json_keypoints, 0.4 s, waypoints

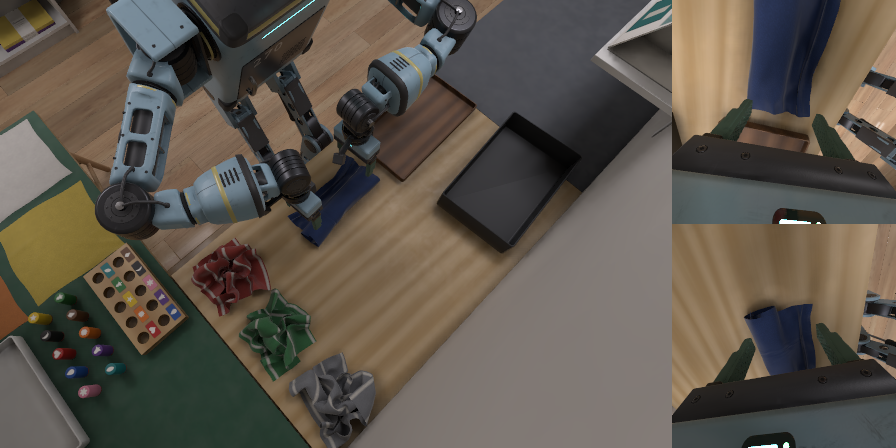R 413 -235 79, 7 0 -100, -100 -4 -7, 86. L 402 -35 79, 5 -1 -100, -100 -4 -5, 85. Base. Camera 721 -421 1004, -23 23 -94, 70 71 0
{"right": {"points": [404.3, -234.9, 198.4, 465.9, -232.7, 82.6, 360.2, -236.4, 74.9]}, "left": {"points": [396.4, -34.0, 198.4, 350.0, -37.3, 76.0, 454.4, -33.2, 81.0]}, "base": [0.0, 0.0, 0.000]}

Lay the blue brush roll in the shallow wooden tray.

{"right": {"points": [438.7, -241.0, 201.0, 499.9, -239.1, 81.6, 379.6, -243.5, 80.5]}, "left": {"points": [429.2, -30.7, 200.4, 367.9, -34.1, 81.1, 487.9, -29.8, 79.7]}}
